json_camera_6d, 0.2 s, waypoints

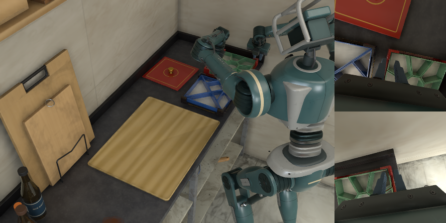R 486 -293 2172, 16 43 89, 87 36 -33, 22. L 230 -243 2121, -16 64 75, 49 -61 62, 23. Base. Camera 1301, 0 -75 -66
{"right": {"position": [0.486, -0.293, 2.172], "rotation": [0.458, -0.829, 0.321, 0.875, 0.356, -0.328], "gripper": 0.022}, "left": {"position": [0.230, -0.243, 2.121], "rotation": [-0.855, -0.472, 0.214, 0.492, -0.610, 0.622], "gripper": 0.023}, "base": [0.000, 0.000, 0.000]}

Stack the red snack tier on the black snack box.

{"right": {"position": [0.480, -0.286, 2.180], "rotation": [0.454, -0.832, 0.318, 0.875, 0.350, -0.333], "gripper": 0.022}, "left": {"position": [0.220, -0.237, 2.127], "rotation": [-0.856, -0.472, 0.214, 0.491, -0.610, 0.622], "gripper": 0.023}, "base": [0.000, 0.000, 0.000]}
